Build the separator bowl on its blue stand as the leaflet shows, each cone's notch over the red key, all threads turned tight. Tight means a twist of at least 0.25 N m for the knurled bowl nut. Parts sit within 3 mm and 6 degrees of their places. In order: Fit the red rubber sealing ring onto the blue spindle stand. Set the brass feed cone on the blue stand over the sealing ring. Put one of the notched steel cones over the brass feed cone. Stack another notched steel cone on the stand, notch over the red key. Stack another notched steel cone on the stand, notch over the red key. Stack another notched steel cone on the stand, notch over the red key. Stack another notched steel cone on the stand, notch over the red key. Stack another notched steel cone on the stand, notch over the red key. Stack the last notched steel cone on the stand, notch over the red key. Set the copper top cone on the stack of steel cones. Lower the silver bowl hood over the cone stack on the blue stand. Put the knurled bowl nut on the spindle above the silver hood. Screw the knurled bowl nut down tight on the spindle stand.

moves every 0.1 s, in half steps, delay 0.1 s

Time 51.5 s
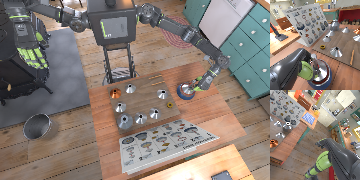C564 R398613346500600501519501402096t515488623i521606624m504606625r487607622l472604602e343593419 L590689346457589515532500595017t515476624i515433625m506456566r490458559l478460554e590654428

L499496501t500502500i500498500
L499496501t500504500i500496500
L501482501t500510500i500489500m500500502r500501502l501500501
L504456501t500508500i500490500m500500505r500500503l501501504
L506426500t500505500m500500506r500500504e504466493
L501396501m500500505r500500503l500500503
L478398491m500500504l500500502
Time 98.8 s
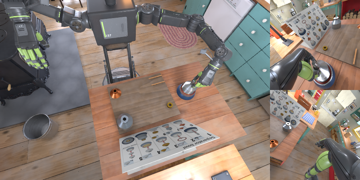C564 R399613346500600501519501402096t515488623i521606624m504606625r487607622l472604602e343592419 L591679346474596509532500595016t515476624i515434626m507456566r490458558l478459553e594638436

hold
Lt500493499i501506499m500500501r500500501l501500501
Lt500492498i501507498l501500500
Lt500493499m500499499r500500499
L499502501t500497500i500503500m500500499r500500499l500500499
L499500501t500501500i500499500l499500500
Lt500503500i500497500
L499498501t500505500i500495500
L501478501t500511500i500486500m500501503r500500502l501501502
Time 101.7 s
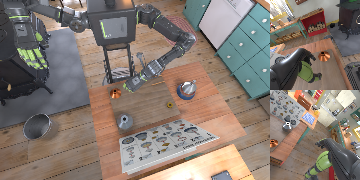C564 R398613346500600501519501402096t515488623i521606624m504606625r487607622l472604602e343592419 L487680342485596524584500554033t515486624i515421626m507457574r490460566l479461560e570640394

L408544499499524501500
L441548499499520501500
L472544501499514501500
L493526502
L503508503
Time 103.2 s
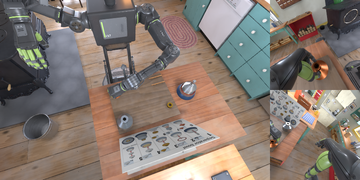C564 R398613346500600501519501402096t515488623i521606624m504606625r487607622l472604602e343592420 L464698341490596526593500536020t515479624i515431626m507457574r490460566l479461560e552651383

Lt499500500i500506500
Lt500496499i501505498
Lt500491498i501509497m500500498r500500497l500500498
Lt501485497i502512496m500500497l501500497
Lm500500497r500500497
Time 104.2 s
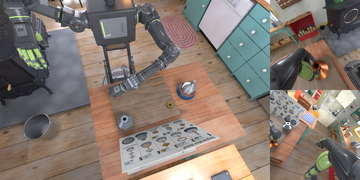C564 R398613346500600501519501402096t515488623i521606624m504606625r487607622l472604602e343592419 L465698341490596526593500536016t515476624i515435625m507457568r491460561l479460555e552650383

L500490503m500500497r499499498l500499498
L503476503
L504460504
L527440503500498500500i502512497m500499498r500499499l500499498
L557428504500494500500
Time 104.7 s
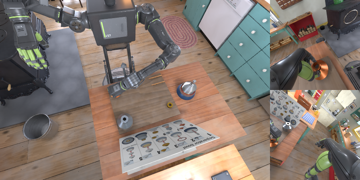C564 R398613346500600501519501402096t515488623i521606624m504606625r487607622l472604602e343592419 L465693341490596526593500536016t515476624i515435625m507456565r490459558l478459552e552648382

L592434507500488500500e566466537
L615448509500484500500t502487497r500499499e580468553
L628460507500482500500
L631466510500482500500
L629464508500482500500
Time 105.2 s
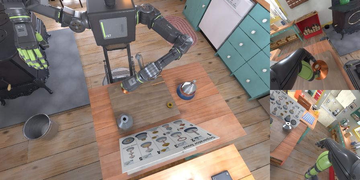C564 R398613346500600501519501402096t515488623i521606624m504606625r487607622l472604602e343592419 L490678342487596524588500547016t515476624i516435625m507455563r490458556l478458551e571640394

L629468508501482499500e556482569
L628468507503482500500
L630464507500480500500
L629466508500482500500
L630466507501482499500
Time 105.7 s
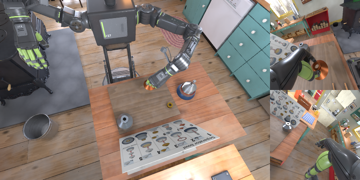C564 R398613346500600501519501402096t515488623i521606624m504606625r487607622l472604602e343592419 L525669343483596521578500562016t515476624i516435626m507455563r490458556l478458551e586637413

L632466506501482499500e521486545
L628466507500482500500e514482538
L630470507500482500500
L630474507501482499500
L625482507500482497500
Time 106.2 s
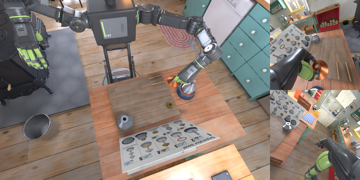C564 R398613346500600501519501402096t515488623i521606624m504606625r487607622l472604602e343592419 L561661345479596518566501575016t515476624i516435626m507455563r490458556l478458551e591634425

L618490506499486499500
L591496505499490499500
L562500504501492499500
L531502502
L508500500
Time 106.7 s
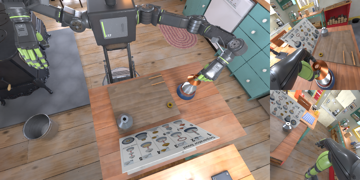C564 R399613346500600501519501402096t515488623i521606624m504606625r487607622l472604602e343592419 L589659346476596516556500583016t515476624i516435626m507455563r490458556l478458551e591633424

hold
L497496503
Lt503487497r500499500
L499496501499500499500
L497506500
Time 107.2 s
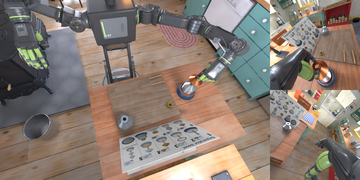C564 R398613346500600501519501402096t515488623i521606624m504606625r487607622l472604602e343592419 L591659346477596516556500583016t515476624i516435626m507455563r490458556l478458551e590633423

L497526500e502506507
L497540500e504510507
L497538500e503512508
L499536501
L497542503
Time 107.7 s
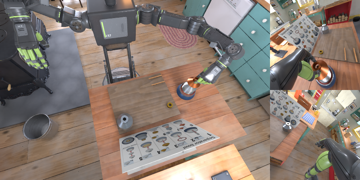C564 R399613346500600501519501402096t515488623i521606624m504606625r487607622l472604602e343592419 L590667346477596515556500583016t516476624i516435626m507455563r490457556l478458551e591635425

L497542503
L499534501
L499520501
L499506501
hold
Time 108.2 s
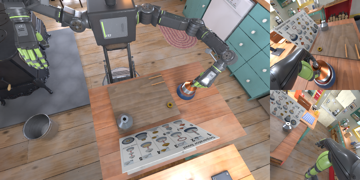C564 R399613346500600501519501402096t515488623i521606624m504606625r487607622l472604602e343592419 L590677346477596515556500583016t517476624i516435626m507455563r490457556l478458551e591638426

hold
L499500501t500487497i501512497m500499500
Lt500491498i501508498m499500501
Lt499503501i500494501m499504515r500500501l500500501
Lt499517502i502477502m498486548r500502504
Lt499530500i505466500m498453558r500501504l501501503
Lt500531498i506475499m499437541r500502507l501502504
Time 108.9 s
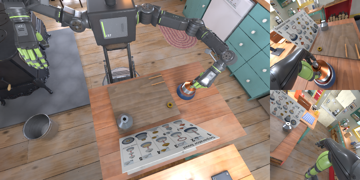C564 R398613346500600501519501402096t515488623i521606624m504606625r487607622l472604602e343592419 L590677346477596515556500583036t515486626i516419628m505453599r490458559l478458552e591639426

Lt500520497i506485498m501449517r500501504l501502506
Li504491498m502478501r499499503
Lm502493499r500500502l500501504
Lt500498500i501502500m501502499r500501502
L501476501t500485502i500513501m500511500
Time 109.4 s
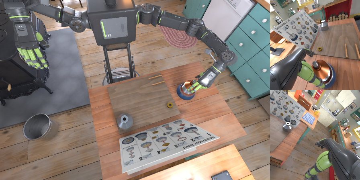C564 R399613346500600501519501402096t515488623i521606624m504606625r487607622l472604602e343592419 L590677346477596515556500583096t515512623i524395625m506395625r490459565l479461559e591639426

L501452499t500484501i500514501m500512500
L475440485t500487500i500511500m500512500
L442444471498498496500i500504500m500507500
L411462458497498494500t500492500i500504500m500506500l500500499e495486485
L394484450496498493500t500496500i500501500m500502500l501500500e488490478
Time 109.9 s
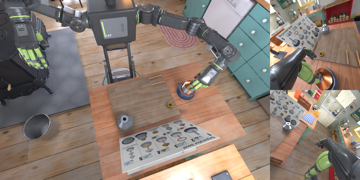C564 R399613346500600501519501402096t515488623i521606624m504606625r487607622l472604602e343592419 L583666341479597514555500583068t515494624i524412626m506411625r490460566l479461560e590635424

L384496446496498493500i500503500m500504500e486496468
L384500446494498495500t500491500i500503500m500505500e482500458
L386500446494498495500t499501500i500501500m500502500e476496450
L385502444494496495500i500501500e470496444
L385502444494496495500t500505500e463492438
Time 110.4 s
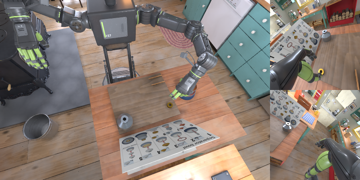C564 R398613346500600501519501402096t515488623i521606624m504606625r487607622l472604602e343592419 L552665325485598510554499584057t515488624i524415626m506416625r490460566l479461559e586634414

L386502446496498493500e454492435
L386500446496498493500e447490434
L388502444494498495500e438490431
L388498444494498495500e430486432
L386502446496496493500e420488433
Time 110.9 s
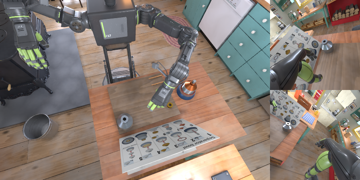C564 R398613346500600501519501402096t515488623i521606624m504606625r487607622l472604602e343592420 L520667309491599506552500586061t515491624i524415626m506415625r490460566l479461559e572631396

L388502444494496495500e412488436
L389508446494498495500e402492438
L395516448494498492500
L409534453494496492500
L438544470494498495500
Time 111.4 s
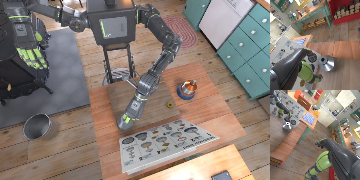C564 R398613346500600501519501402096t515488623i521606624m504606625r487607622l472604602e342592419 L490670294498600503550499587061t515491624i524415626m506415625r490460566l479461559e547628379

L473542488496498496500
L497528497
hold
hold
hold
